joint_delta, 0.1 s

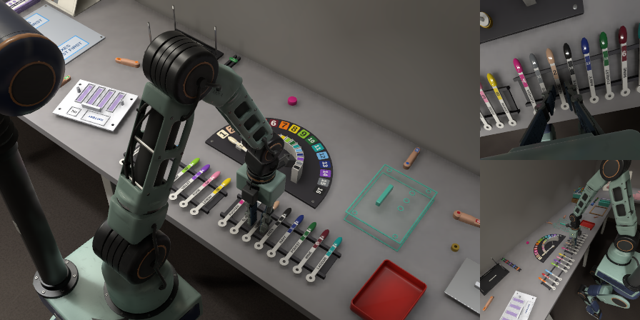R joints -3 20 -6 134 6 26 -15, 368 -14 30, 0 1 -100, 12 -99 -1, 23. Torso joints 310. Base. Camera -277 -563 1238, 47 45 -76, 69 -72 0

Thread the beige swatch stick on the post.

R494498496503495495507477 B500500500
